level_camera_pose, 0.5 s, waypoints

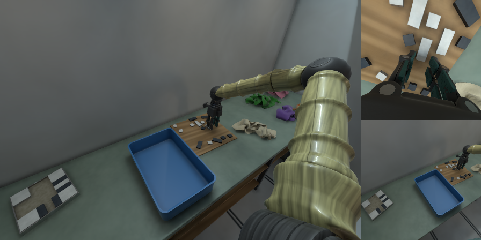R 214 652 819, 0 100 0, 82 0 57, 36. Base. Camera 707, 0 60 80, 100 0 0
R553663455500600500582500557036 B500500500

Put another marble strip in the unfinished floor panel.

R554666455500600500582500557036
